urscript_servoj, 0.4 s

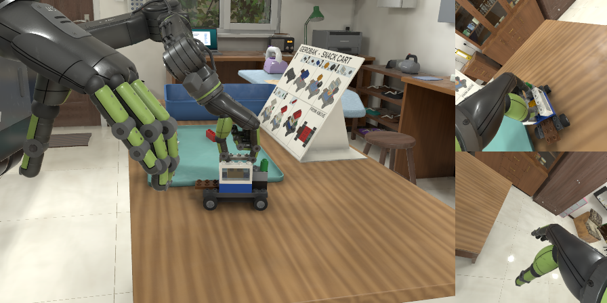R joints 143 88 -109 112 89 -86 24, 402 -423 1046, 1 0 -100, 100 0 1, 96, tips 15 -12 123, 21 106 124, 4 106 125, -13 107 122, -28 104 102. L joints 106 24 -106 105 64 -75 90, 518 50 889, 0 0 -100, -100 -7 0, 12, tips 14 -29 124, 15 -67 126, 7 -44 73, -10 -40 66, -21 -39 59. Torso joints 310. Base. Camera 528 -783 1180, -4 95 -31, 100 4 2
servoj([2.4910, 1.5307, -1.9014, 1.9466, 1.5546, -1.5064, 0.4119]) # right
rq_move(0) # right
set_thumb([0.015, -0.012, 0.123]) # right
set_index([0.021, 0.106, 0.124]) # right
set_middle([0.004, 0.106, 0.125]) # right
set_ring([-0.013, 0.107, 0.122]) # right
set_little([-0.028, 0.104, 0.102]) # right
servoj([1.8527, 0.4264, -1.8565, 1.8241, 1.1173, -1.3009, 1.5787]) # left
rq_move(223) # left
set_thumb([0.014, -0.029, 0.124]) # left
set_index([0.015, -0.067, 0.126]) # left
set_middle([0.007, -0.044, 0.073]) # left
set_ring([-0.010, -0.040, 0.066]) # left
set_little([-0.021, -0.039, 0.059]) # left
set_torso([0.310])
set_base([0.000, 0.000, 0.0000])

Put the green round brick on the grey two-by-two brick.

servoj([1.8994, 0.4332, -1.8106, 1.8124, 1.1833, -1.3378, 1.5284]) # left
rq_move(225) # left
set_thumb([0.015, -0.029, 0.125]) # left
set_index([0.015, -0.066, 0.126]) # left
set_middle([0.006, -0.044, 0.073]) # left
set_little([-0.020, -0.039, 0.059]) # left
set_base([0.000, 0.000, -0.0003])
